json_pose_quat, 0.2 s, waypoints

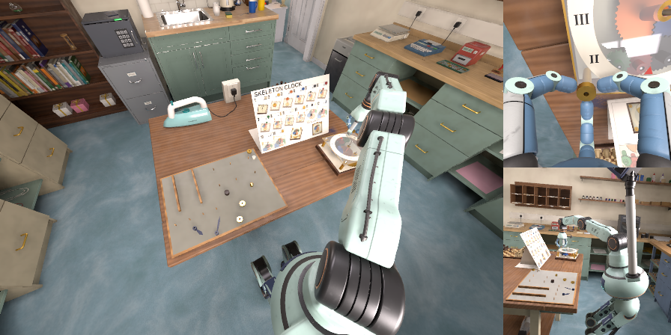R 419 -550 81, -1 0 -100, 64 77 -1, 29, tips 0 -23 132, 19 11 133, -19 11 132. Base. Head -24 55. Camera 41 181 679, 52 -23 -82, -41 -91 0
{"arm": {"position": [0.419, -0.550, 0.081], "rotation": [0.002, -0.340, -0.940, 0.003], "gripper": 0.029, "thumb": [0.000, -0.023, 0.132], "index": [0.019, 0.011, 0.133], "middle": [-0.019, 0.011, 0.132]}, "base": [0.000, 0.000, 0.000], "head": [-0.420, 0.960]}

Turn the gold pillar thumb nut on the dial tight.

{"arm": {"rotation": [0.006, -0.107, -0.994, 0.004], "gripper": 0.028, "index": [0.020, 0.011, 0.133], "middle": [-0.019, 0.010, 0.132]}, "head": [-0.418, 0.958]}
